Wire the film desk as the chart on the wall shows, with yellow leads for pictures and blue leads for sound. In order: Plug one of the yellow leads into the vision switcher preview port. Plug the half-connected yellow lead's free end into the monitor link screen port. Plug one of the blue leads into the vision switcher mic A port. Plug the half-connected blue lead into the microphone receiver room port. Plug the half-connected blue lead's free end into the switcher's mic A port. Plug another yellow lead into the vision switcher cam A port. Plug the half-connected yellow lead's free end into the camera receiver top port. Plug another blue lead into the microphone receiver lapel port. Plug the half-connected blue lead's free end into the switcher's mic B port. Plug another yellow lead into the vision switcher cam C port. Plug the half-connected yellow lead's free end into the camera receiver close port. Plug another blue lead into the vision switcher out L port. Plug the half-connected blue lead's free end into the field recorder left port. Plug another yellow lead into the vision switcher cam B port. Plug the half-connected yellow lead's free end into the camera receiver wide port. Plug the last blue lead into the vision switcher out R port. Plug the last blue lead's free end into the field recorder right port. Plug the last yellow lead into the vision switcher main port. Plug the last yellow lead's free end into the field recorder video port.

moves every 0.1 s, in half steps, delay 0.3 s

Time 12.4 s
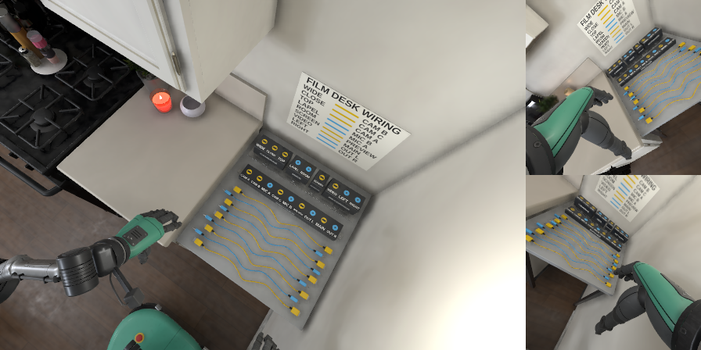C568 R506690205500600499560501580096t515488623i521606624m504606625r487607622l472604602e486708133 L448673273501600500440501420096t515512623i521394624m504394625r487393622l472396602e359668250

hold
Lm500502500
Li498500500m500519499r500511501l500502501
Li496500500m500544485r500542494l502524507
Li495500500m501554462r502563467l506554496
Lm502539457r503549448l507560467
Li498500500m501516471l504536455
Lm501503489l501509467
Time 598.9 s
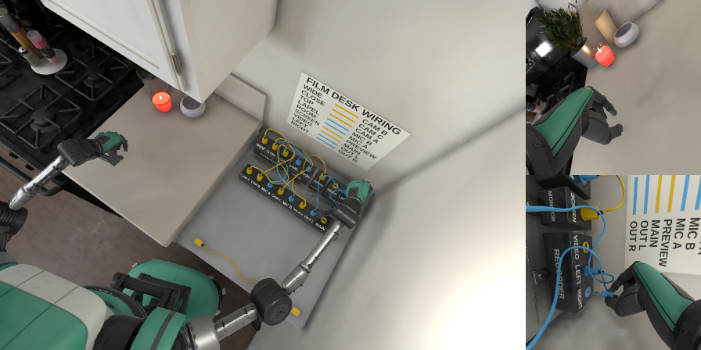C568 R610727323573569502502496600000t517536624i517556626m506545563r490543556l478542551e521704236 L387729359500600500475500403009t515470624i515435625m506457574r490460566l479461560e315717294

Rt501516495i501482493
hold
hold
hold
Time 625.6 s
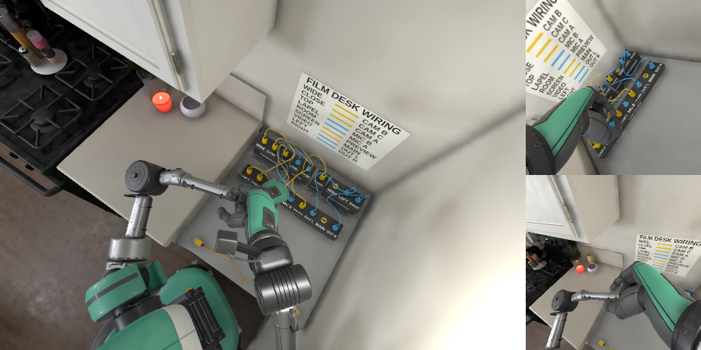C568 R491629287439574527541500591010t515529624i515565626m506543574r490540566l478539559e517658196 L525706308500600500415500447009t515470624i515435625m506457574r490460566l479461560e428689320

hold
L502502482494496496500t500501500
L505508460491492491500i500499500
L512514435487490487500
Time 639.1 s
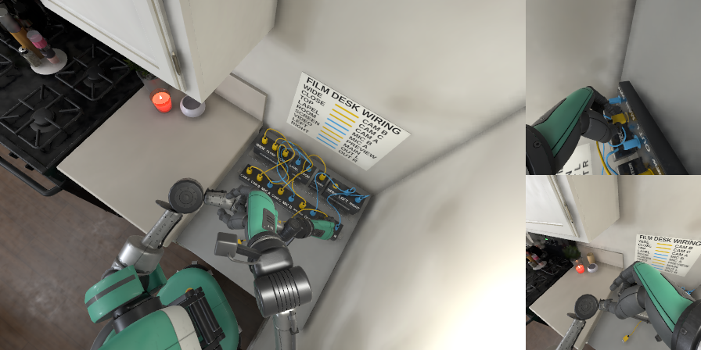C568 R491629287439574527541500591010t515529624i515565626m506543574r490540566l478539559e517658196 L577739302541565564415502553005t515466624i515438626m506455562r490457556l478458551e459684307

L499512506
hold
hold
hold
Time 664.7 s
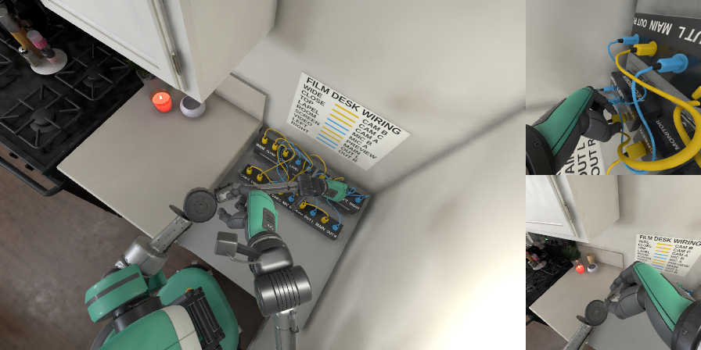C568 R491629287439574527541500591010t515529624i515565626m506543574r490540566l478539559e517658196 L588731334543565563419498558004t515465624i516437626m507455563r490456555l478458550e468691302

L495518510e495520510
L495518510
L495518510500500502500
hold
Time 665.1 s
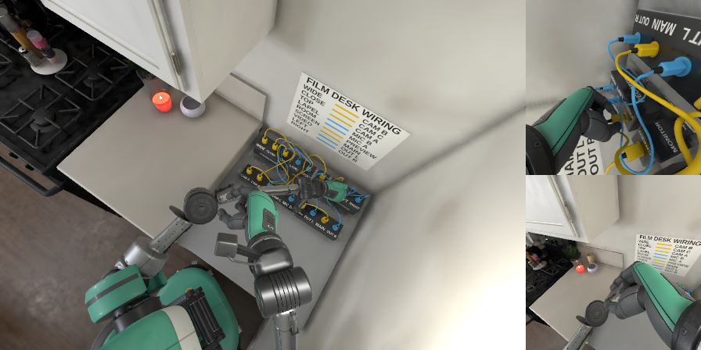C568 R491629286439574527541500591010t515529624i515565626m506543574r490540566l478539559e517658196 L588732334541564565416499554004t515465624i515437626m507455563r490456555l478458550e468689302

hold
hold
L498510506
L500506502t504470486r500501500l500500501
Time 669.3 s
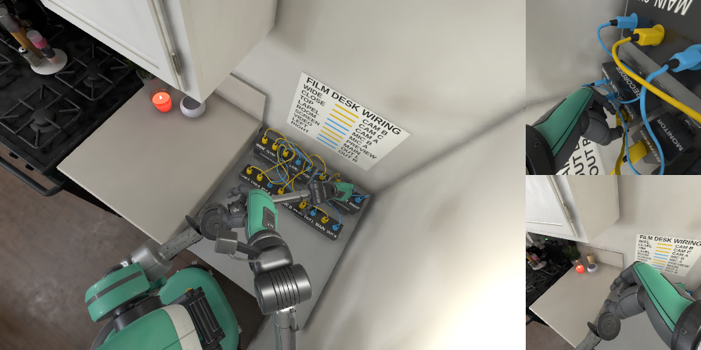C568 R491629287439574527541500591010t515529624i515565626m506543574r490540566l478539559e517658196 L592735338525562574411484544014t515474624i515433625m507456574r490460566l479461560e479695290

Lt500497500i500502500
Lt500495500i500504500
Lt500495500
Lt500495500i501505500
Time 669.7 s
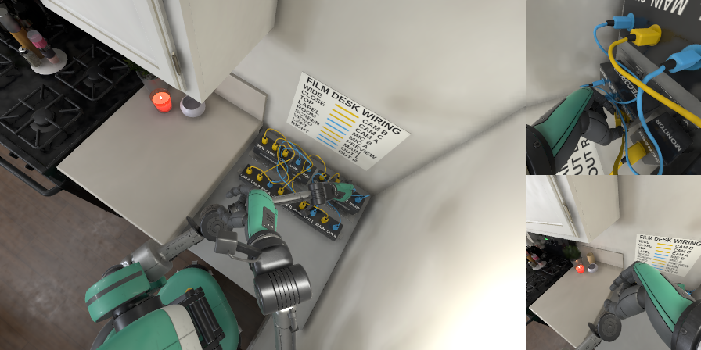C568 R491629287439574527541500591010t515529624i515565626m506543574r490540566l478539559e517658196 L592735338525562574412483544014t515474624i515433625m507457574r490460566l479461560e479695290

Lt500499500i500501500
Lt501490497i502509497m499500499r500500499l500500499
Lt502481494i503518494m500500497r500500497l501500497
Lt502477492i504522492
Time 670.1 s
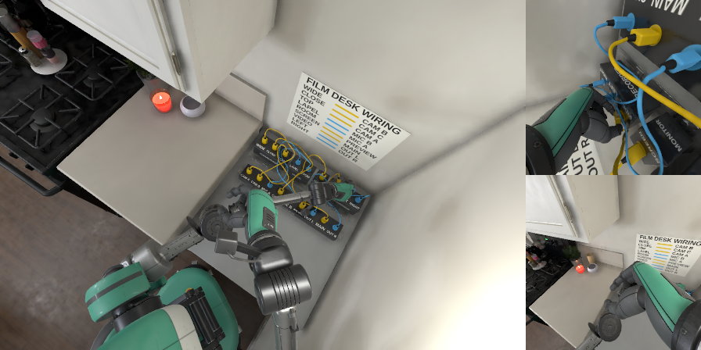C568 R491629287439574527541500591010t515529624i515565626m506543574r490540566l478539559e517658196 L592735338525562574412483544008t515470625i515436626m507457574r490460566l479461560e479695290

Lt501481494i502518494m500500497r500500497l501499497
L500498500t501483495i501515495m500500497r500500497
L500494500t501485495i501513496m500500497r500500497l500500498
L500486500t501489497i501509498m500500497r500500497l500500498
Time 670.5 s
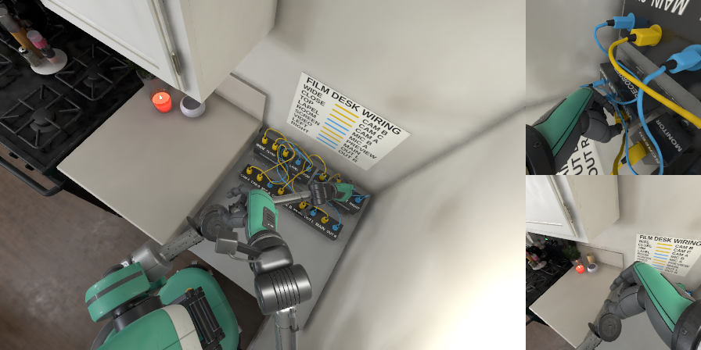C568 R491629287439574527541500591010t515529624i515565626m506543574r490540566l478539559e517658196 L592735338525562574412483544006t515468624i516438625m507457572r490460564l479461558e480695290

L500478500m500500497l500500498
L500472500m500500497r500499497l500499498
L498470500m500500497l500499498
L498474500
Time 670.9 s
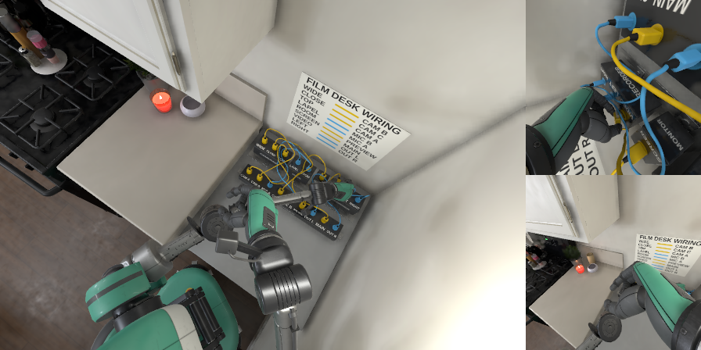C568 R492629287439574527541500591010t515529624i515565626m506543574r490540566l478539559e517658196 L592734338525562574412483543006t515468624i515438625m507456568r490460560l479460555e480695290

L500480500m500499498r500499499l500499499
hold
L500496498
Lr499499499l500499499
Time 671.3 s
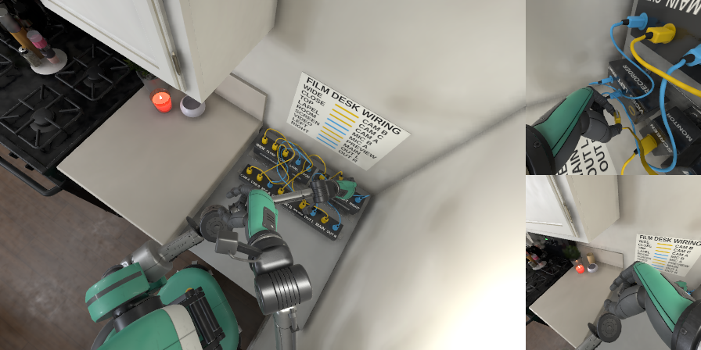C568 R491629287439574527541500591010t515529624i515565626m506543574r490540566l478539559e517658196 L592729338525562574412483544006t515468624i515437626m507456564r490459557l478459552e480693289

hold
hold
hold
L498488498
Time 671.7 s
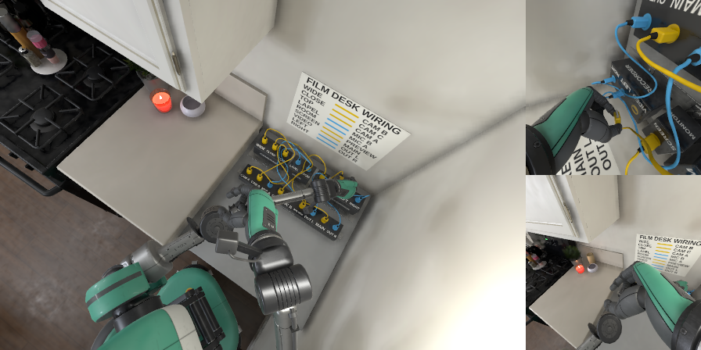C568 R492629287439574527541500591010t515529624i515565626m506543574r490540566l478539559e517658196 L592728338525562574412483544007t515468624i515437626m507455563r490458557l478459552e480693288

L497474494
L491462487
L484456479e474450518
L471452465e459438531
Re502498498 L462452451t501488497i502511497r500499500e449436534
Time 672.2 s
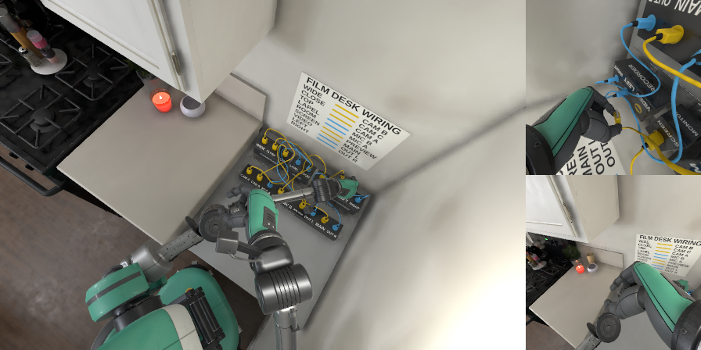C568 R492629287439574527541500591010t515529624i515565626m506543574r490540566l478539559e517658196 L591724337525562575412483544007t515468624i515437626m507455563r490458556l478458551e479691289

L453456436e445434530
L444468425t501486496i502513496e442432519
L441472419498500500500t502484495i502515495
L437480416496502498500t502482494i503517494e442452517
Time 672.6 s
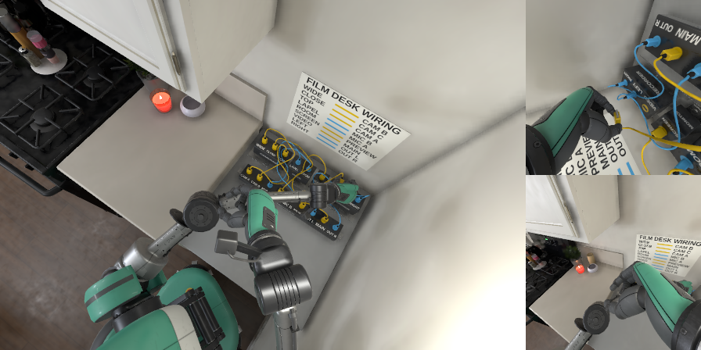C568 R491629287439574527541500591010t515529624i515565626m506543574r490540566l478539559e517658195 L585714329525562575412483543007t515468625i515438626m507455563r490457556l478458551e471679295

L435488414496504498500t502480493i503519493e446470522
L437494412496504496500t503478492i504521492
L437504412499504494500
L437512414498504496500i503521492
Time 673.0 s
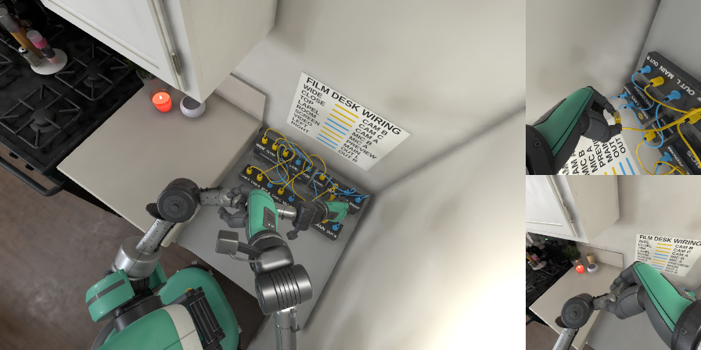C568 R492629287439574527541500591010t515529624i515565626m506543574r490540566l478539559e517658196 L573709311527562574412485545006t515468625i516438625m507455563r490457556l478458551e458667298

L439518415496504496500e470502518
L439524415496504496500
L441534419496504496500
L442538421499506494500
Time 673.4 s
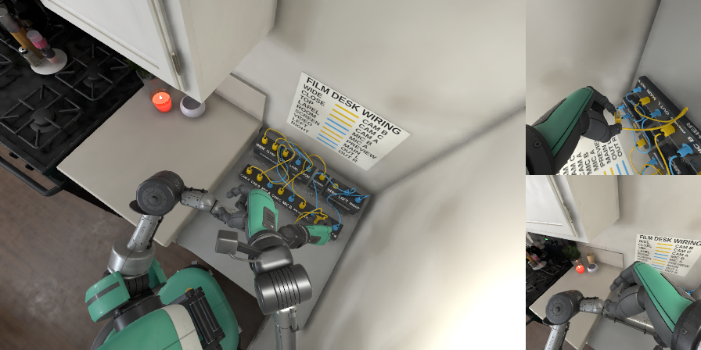C568 R492629287439574527541500591010t515529624i515565626m506543574r490540566l478539559e517658196 L560710293532561572413489548006t515467624i516438625m507455563r490457556l478458551e448662302

L446548425499506494500
L450556432498504496500e512506499
L457560442496504496500e518510498
L464562451497504494500e524516500
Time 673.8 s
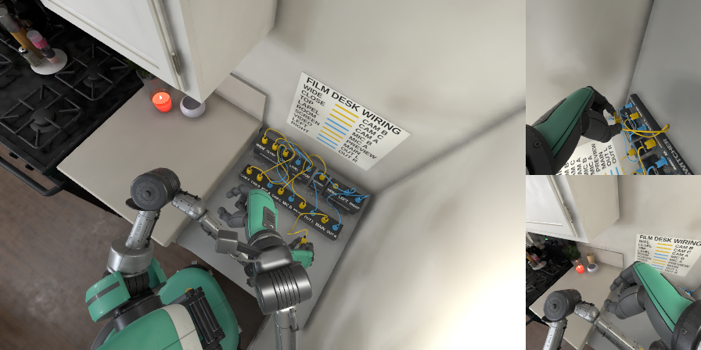C568 R491629287439574527541500591010t515529624i515565626m506543574r490540566l478539559e517658196 L547718276538561570414494551006t515468624i515438625m507455563r490457556l478458551e444663304

L469566461499504494500
L476564470498506496500t502484495i502515495m500499500r500500499
L484560479498506496500t502487496i502512496
L487554485499504494500t502490497i501509497
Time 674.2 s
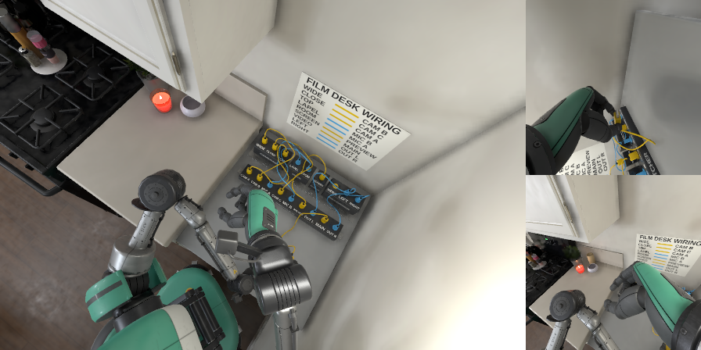C568 R491629287439574527541500591010t515529624i515565626m506543574r490540566l478539559e517658196 L539731264543560568416499554006t515468624i515438625m507455563r490457556l478458551e447666305

L489550489499504494500e520526504
L493542493498504496500
L496534496498504498500
L498528498
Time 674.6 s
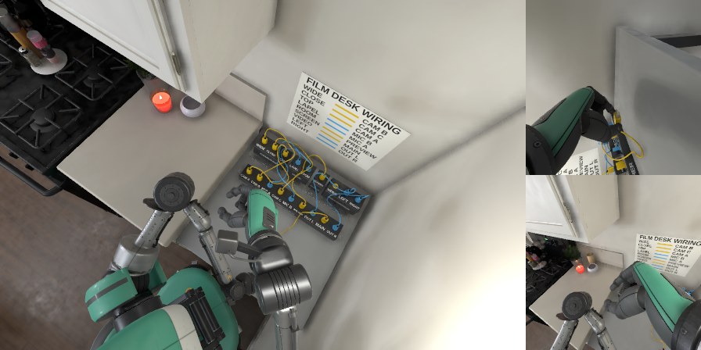C568 R492629287439574527541500591010t515529624i515565626m506543574r490540566l478539559e517658196 L536743259547559565418503557007t515468625i515438625m507455562r490457556l478458551e453673306

L498522500
L500514500
L500508500
hold
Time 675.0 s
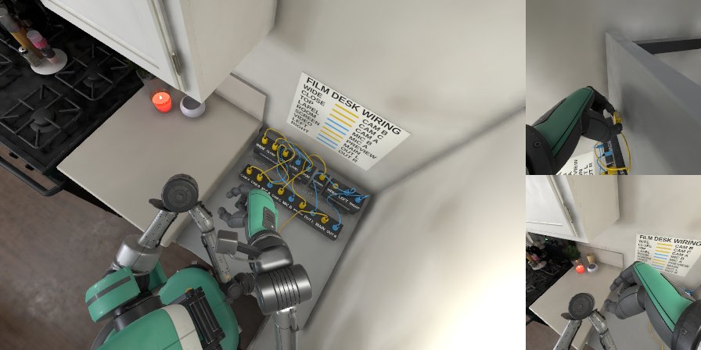C568 R491629287439574527541500591010t515529624i515565626m506543574r490540566l478539559e517658196 L535750259550559564419505559007t515468624i515437625m507455563r490457556l478458551e456678307

hold
hold
hold
Lt501494498i501506498
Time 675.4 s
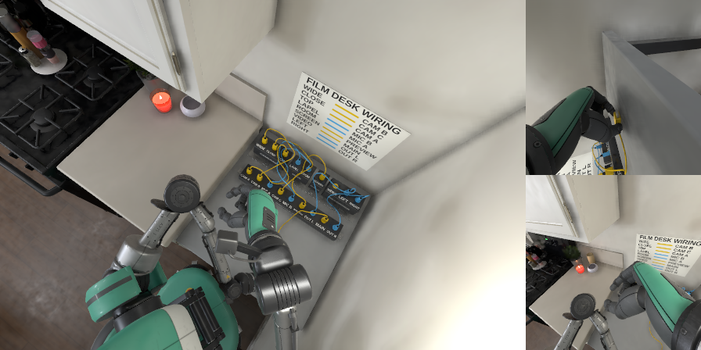C568 R491629287439574527541500591010t515529624i515565626m506543574r490540566l478539559e517658196 L535752259550559564419505559007t515468624i515437625m507455563r490457556l478458551e457679307

Lt500499500i500501500
Lt500501500i500499500
Lt500501500i500499500
Lt500502500i500498500
Lt500502500i500497500
Lt500505500i500496500m500501503r500502502l500502502
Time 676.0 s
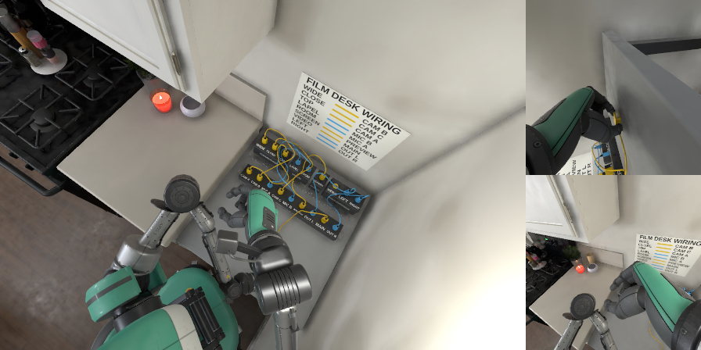C568 R491629287439574527541500591010t515529624i515565626m506543574r490540566l478539559e517658196 L535752259550559564419505559009t515469625i515436625m507455563r490457556l478458551e457679307

Li500498500m500502507r500501503l500501503
Li500499500m500502507r500502507l500501504
Lm499500507l501502504
L500498500m499500505l501501505
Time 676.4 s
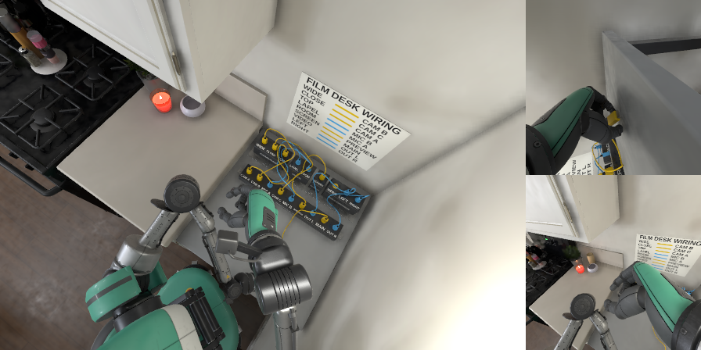C568 R492629287439574527541500591010t515529624i515565626m506543574r490540566l478539559e517658196 L535752259550559564419505559013t515472625i515433625m507455563r490458556l478458551e457679307

L500494500m500500502r500500502l501501504
L500488500m500500502r500500502
L500486500r500500502
L500486500496498502500r500500502l500500501
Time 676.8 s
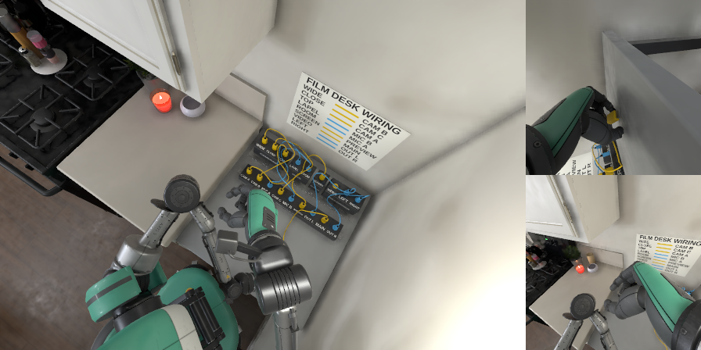C568 R491629287439574527541500591010t515529624i515565626m506543574r490540566l478539559e517658196 L535752259550559564419505559016t515475625i515432625m506457572r490460563l478461557e457679307

L502484502487498507500
L504482504481498512500e471484510
L503482506475498516500e465482511
L503482506468498519500
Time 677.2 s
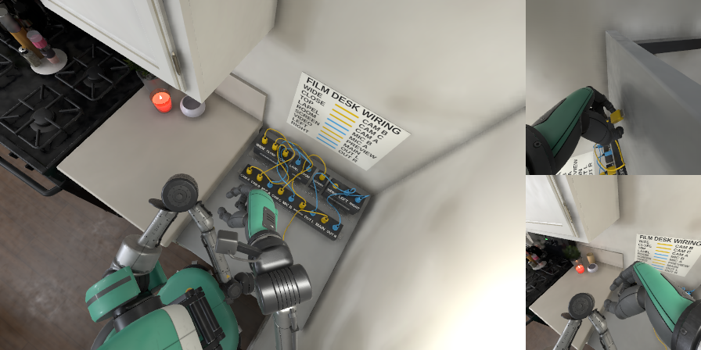C568 R491629287439574527541500591010t515529624i515565626m506543574r490540566l478539559e517658196 L535749259549560563419505558016t515475625i515432625m506457574r490460565l479461559e455678307

L503482506466498521500
L503482508468498519500
L505484508468496519500
L507484511468496519500
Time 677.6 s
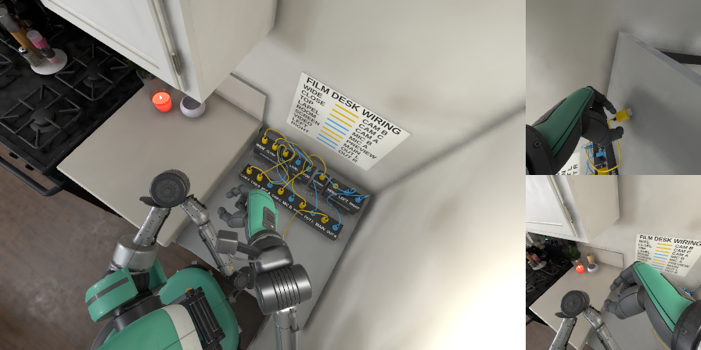C568 R491629287439574527541500591010t515529624i515565626m506543574r490540566l478539559e517658196 L536746260541575552417506556016t515475625i515432625m506457574r490460566l478461560e448675309

L507484511468498519500e480488502
L505486512466498519500
L507488513466496521500
L507490515468496521500
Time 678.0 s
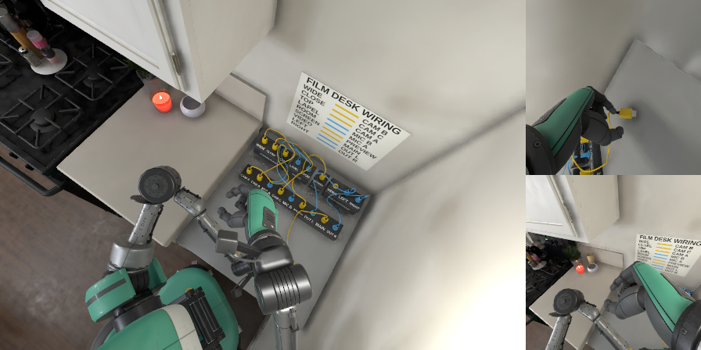C568 R492629287439574527541500591010t515529624i515565626m506543574r490540566l478539559e517658196 L536744261528590533415507553016t515475625i515432625m506457574r490460566l478461560e442673311

L509492515468498519500
L509494515466498519500
L509496517466498521500
L507498517468498521500
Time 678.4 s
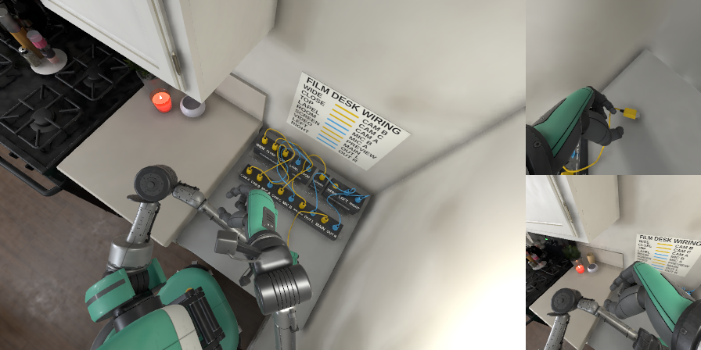C568 R491629287439574527541500591010t515529624i515565626m506543574r490540566l478539559e517658196 L537741262516598514414507550016t515475625i515432625m506457574r490460566l478461560e440674312

L507502515468498519500
L509504513468496519500e514536505
L507508513468496519500e518532502
L507510511468498519500e520532500
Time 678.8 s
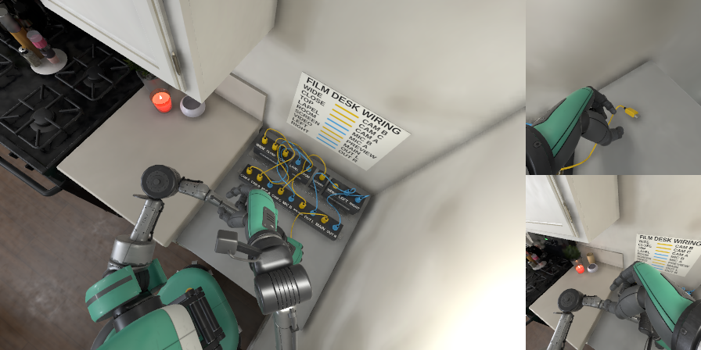C568 R491629287439574527541500591010t515529624i515565626m506543574r490540566l478539559e517658196 L539740265499599487412506547016t515475625i515432625m506457574r490460566l478461560e441683316

L505510508468498519500
L503510506468496519500
L503508506468496519500
L502508504470498518500
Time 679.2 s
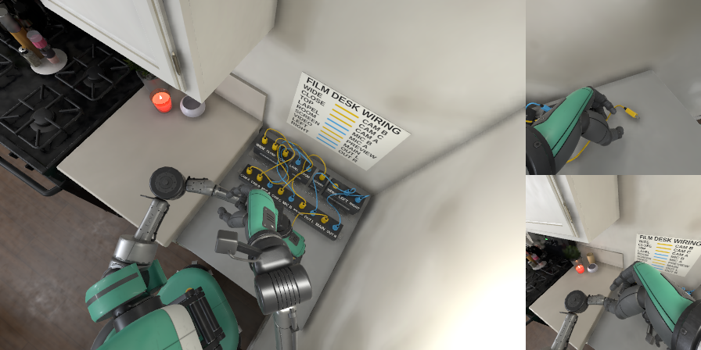C568 R491629287439574527541500591010t515529624i515565626m506543574r490540566l478539559e517658196 L540741267486592464410504544016t515475625i515432625m506457574r490460566l478461560e444691316

L500506502479498514500e514532497
L500504502487498509500
L500502502494500503500
hold
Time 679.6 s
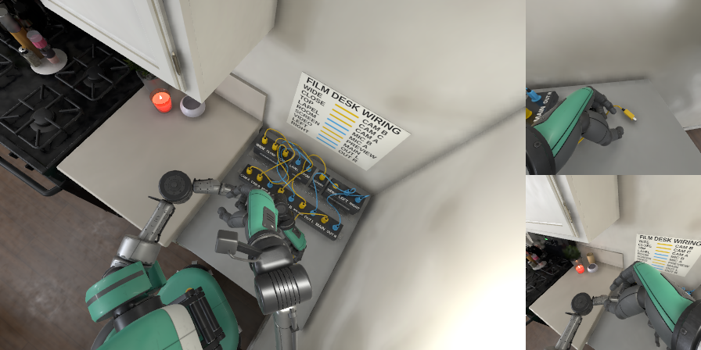C568 R491629287439574527541500591010t515529624i515565626m506543574r490540566l478539559e517658196 L540743268475579444409501542016t515475625i515432625m506457574r490460566l478461560e448698316

hold
L497500486500506500500e508512497
L496500474500514500500e517522493
L493504463500520500500
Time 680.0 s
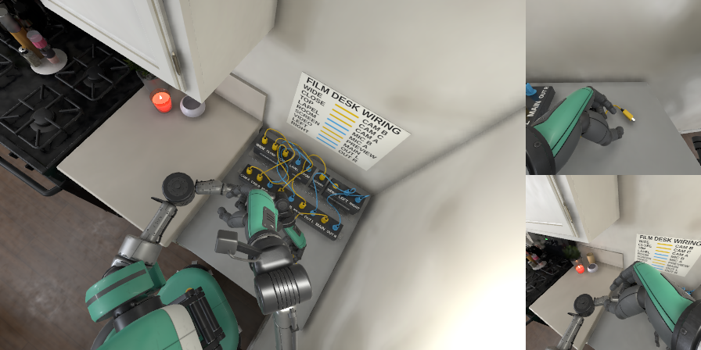C568 R491629287439574527541500591010t515529624i515565626m506543574r490540566l478539559e517658196 L540743268473574439409500541016t515475625i515432625m506457574r490460566l478461560e449701316

L491506461500520500500
L491506459500520500500
L491510461500520500500
L492514471500520500500
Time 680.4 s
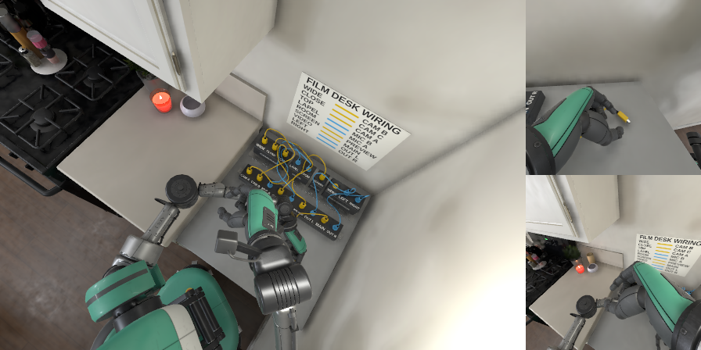C568 R491629287439574527541500591010t515529624i515565626m506543574r490540566l478539559e517658196 L539743265469574441412500547016t515475625i515432625m506457574r490460566l478461560e452705315

L495516486500516500500
L498512500500510500500
L499506508
L499502514
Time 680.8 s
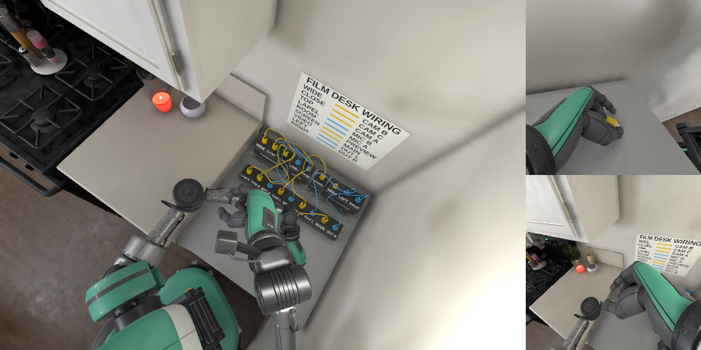C568 R491629287439574527541500591010t515529624i515565626m506543574r490540566l478539559e517658196 L537746256459574447421500561016t515475625i515432625m506457574r490460566l478461560e457706312

L499500516
L498500518
L499500516
L499502514
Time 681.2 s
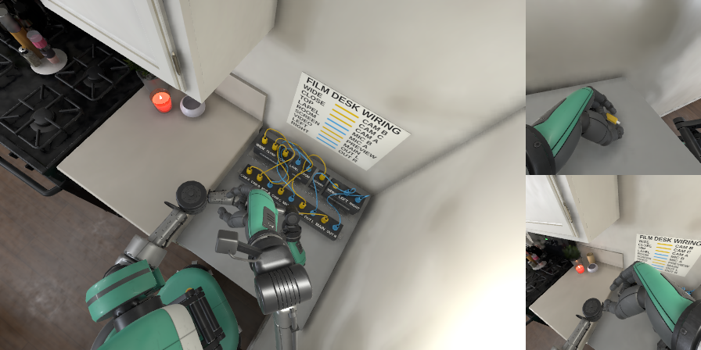C568 R492629287439574527541500591010t515529624i515565626m506543574r490540566l478539559e517658196 L537748257457574449424500565016t515475625i515432625m506457574r490460566l478461560e458707311

L499500514
L499500510
L499500506
L500496502
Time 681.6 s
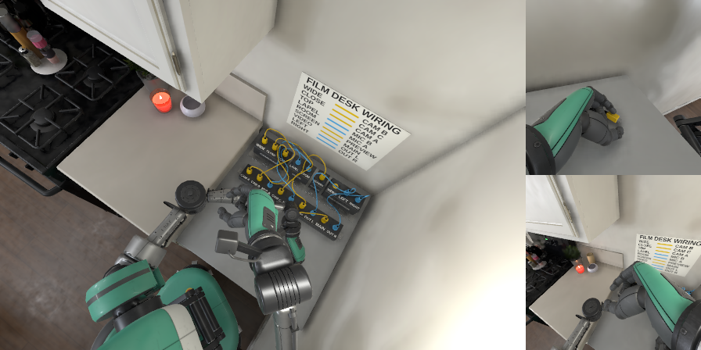C568 R492629287439574527541500591010t515529624i515565626m506543574r490540566l478539559e517658196 L537748261457574449424500565016t515475625i515432625m506457574r490460566l478461560e458708311

L500492500e498506500
L500484496e498504500
L501480494
L501478492
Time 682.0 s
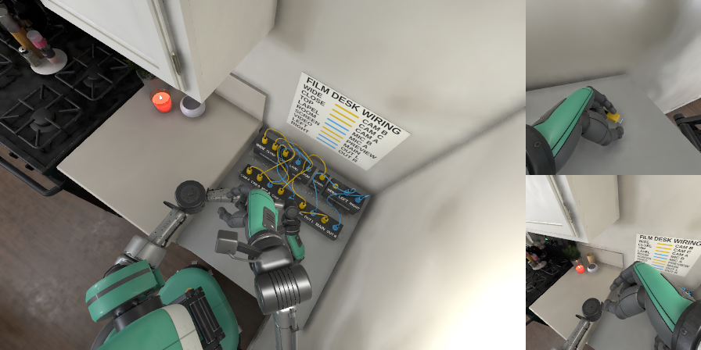C568 R492629287439574527541500591010t515529624i515565626m506543574r490540566l478539559e517658196 L537748262457574449424500565016t515475625i515432625m506457574r490460566l478461560e457708311

L501482492
L499488494
hold
hold
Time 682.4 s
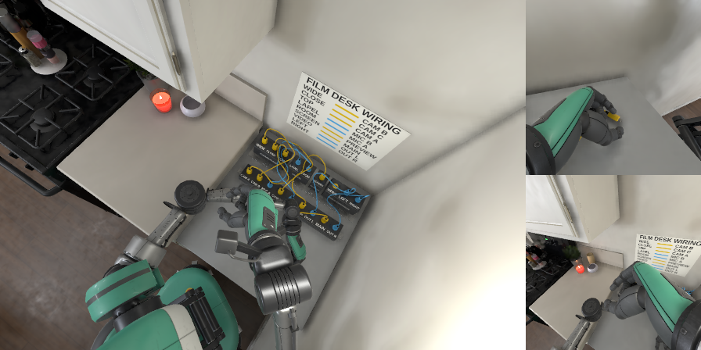C568 R491629287439574527541500591010t515529624i515565626m506543574r490540566l478539559e517658196 L537744262457574449424500565016t515475625i515432625m506457574r490460566l478461560e457708311

L500500500
hold
L500500498500502500500t500496500i500503500
L502498494502510496500t500494500i500505500
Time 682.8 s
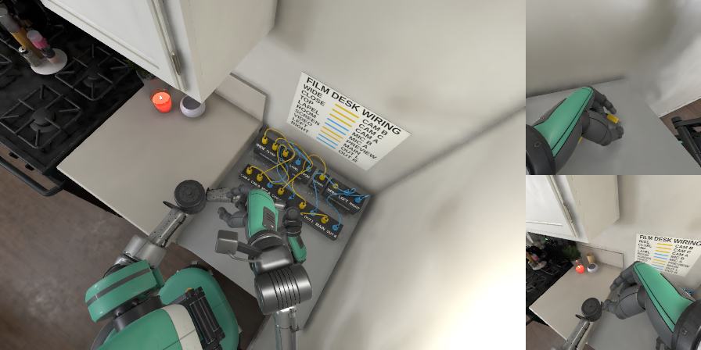C568 R492629287439574527541500591010t515529624i515565626m506543574r490540566l478539559e517658196 L537743261457574449424500565016t515475625i515432625m506457574r490460566l478461560e457707311

L505498488505520492500t500494500i500505500
L507498483505528488500t500495500i500505500
L510498477507532487500t500495500i500505500
L510498475507532487500t500495500i500505500
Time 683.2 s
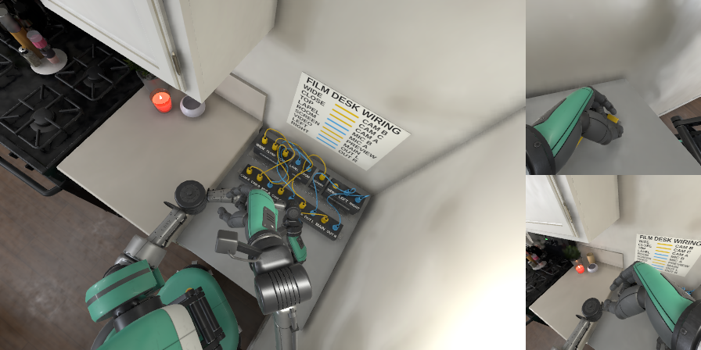C568 R491629287439574527541500591010t515529624i515565626m506543574r490540566l478539559e517658196 L537743261456575450426501567011t515472625i515434626m506457574r490460566l478461560e458707311

L510498475507532487500i500504500
L508502477507532487500t500494498i501507498m500500499r500500499l501500499e537490467
L508502477507534487500t500498500i500503500m500499500r500499500l501500500e535488465
L508504477507534487500t501494498i501506498m500500499l500500499e533492463
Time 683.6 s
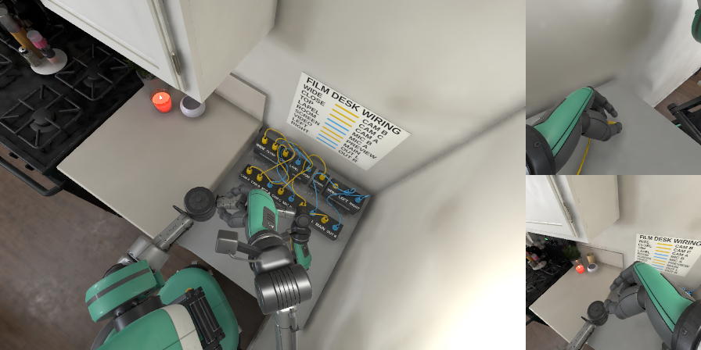C568 R492629287439574527541500591010t515529624i515565626m506543574r490540566l478539559e517658196 L538743257454580462440503580003t515466625i516440626m506457574r490460566l478461560e466707305

L510506479507532487500t501488495i502512495m500500497r500500497l500500498e531494462
L507510483505532486500t500502501i500498501m500500501r500501500l500500501e527496466
L503514488505532486500l500500501
L501512494507528487500m500500502r500500502
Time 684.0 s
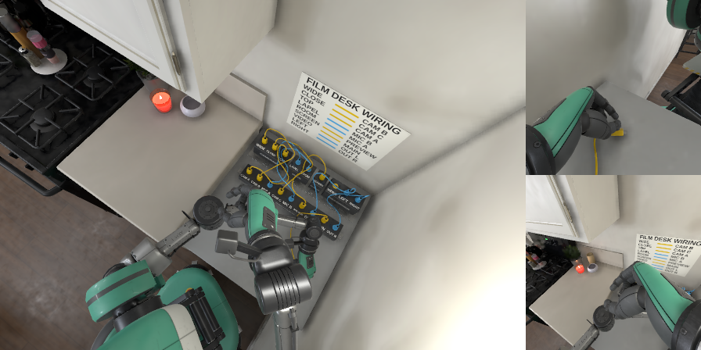C568 R491629287439574527541500591010t515529624i515565626m506543574r490540566l478539559e517658196 L540744253455586478461503592000t515461624i516445625m506456574r490460566l479461559e474705298

L500508500505524490500t500501500
L499504506502514494500
L499504514
L498502520
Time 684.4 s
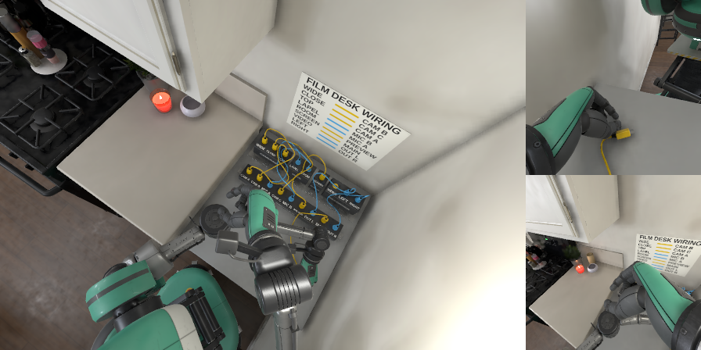C568 R492629287439574527541500591010t515529624i515565626m506543574r490540566l478539559e517658196 L542747250461592493486501599000t515462625i516444626m506456574r490460566l478461559e479705292

L498502520
L499500516
L499500516
L499500516
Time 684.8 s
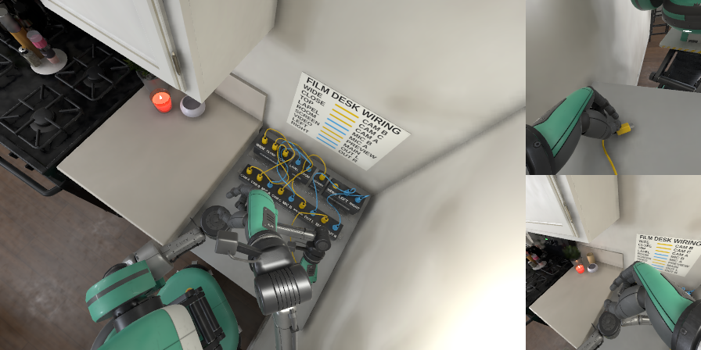C568 R491629287439574527541500591010t515529624i515565626m506543574r490540566l478539559e517658196 L542748253463593497492500600000t515462624i516444626m506456574r490460566l478461559e479705291

L499502514
L499502512
L499500508
L500500504t499501501
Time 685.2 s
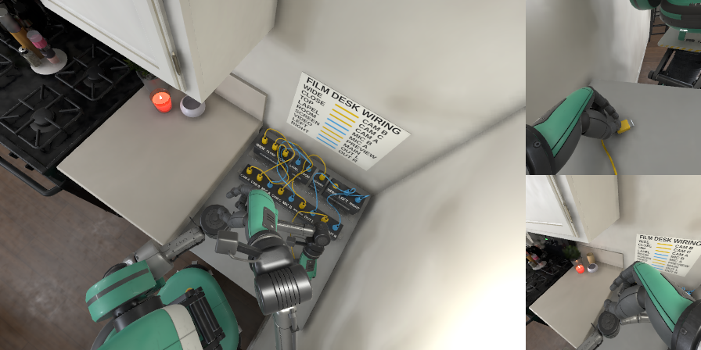C568 R492629287439574527541500591010t515529624i515565626m506543574r490540566l478539559e517658196 L542748257463593496492500600000t515462624i516444626m506456574r490460566l478461559e479705292

hold
hold
hold
L498500506t499502500
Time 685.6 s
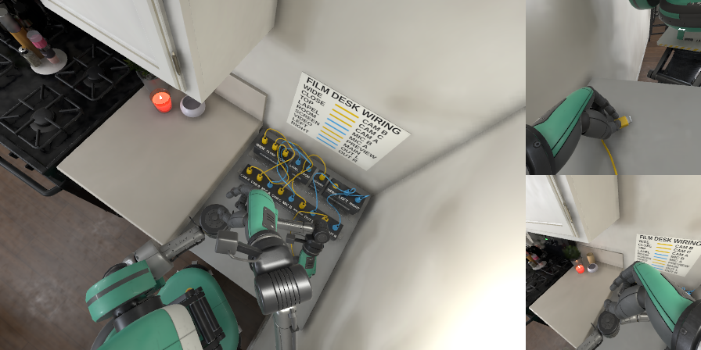C568 R491629287439574527541500591010t515529624i515565626m506543574r490540566l478539559e517658196 L542748258463593496492500600000t515461624i516444626m506456574r490460566l478461559e479705292

L497500510
L497500508
hold
L500500500t500499500
hold
